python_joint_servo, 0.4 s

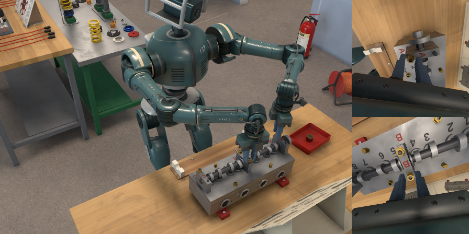R joints 91 5 -88 60 90 -92 -117, 546 2 181, 0 0 -100, 13 99 0, 22. L joints 89 41 -86 94 90 -94 117, 492 190 182, 0 0 -100, 90 -44 0, 22. Torso joints 417. Base. Camera 1218 -687 1162, -67 37 -64, 50 87 -2
right.servo_j([1.584, 0.080, -1.535, 1.049, 1.565, -1.610, -2.045])
right.gripper.move(0.022)
left.servo_j([1.557, 0.714, -1.498, 1.642, 1.566, -1.638, 2.041])
left.gripper.move(0.022)
torso.move(0.417)
base.move(0.000, 0.000, 0.000)

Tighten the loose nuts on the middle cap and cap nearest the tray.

right.servo_j([1.581, 0.081, -1.536, 1.050, 1.563, -1.607, -2.710])
left.servo_j([1.529, 0.712, -1.466, 1.641, 1.548, -1.652, 2.713])
torso.move(0.419)
